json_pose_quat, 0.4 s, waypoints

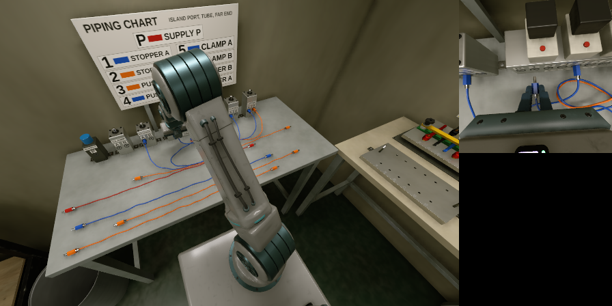R 646 95 62, 42 0 -91, 2 -100 1, 13. Base. Head -24 49. Camera -6 118 638, 60 -27 -76, -41 -91 0
{"arm": {"position": [0.646, 0.095, 0.062], "rotation": [0.001, 0.977, 0.009, 0.213], "gripper": 0.013}, "base": [0.000, 0.000, 0.000], "head": [-0.421, 0.859]}

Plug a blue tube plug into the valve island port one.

{"arm": {"position": [0.660, 0.093, 0.059], "gripper": 0.000}}
